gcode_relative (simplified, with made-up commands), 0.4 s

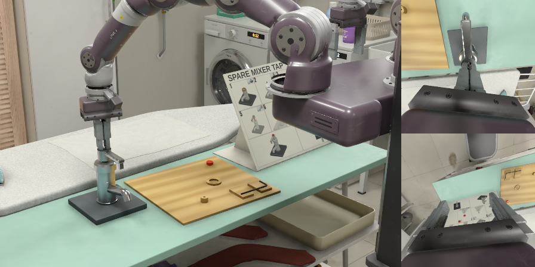R 309 -229 1220, 0 0 -100, 0 100 0, 94. L 514 410 1034, 0 -1 -100, 23 97 -1, 7. Base. Camera -834 1079 1621, 76 -55 -35, -58 -81 0

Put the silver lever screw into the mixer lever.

T1 G91 G1 X0.0 Y4.5 Z-3.8 A0.0 B0.0 C1.3 S94.0
T2 G91 G1 X-0.7 Y0.2 Z4.6 A0.0 B0.0 C0.0 S23.9
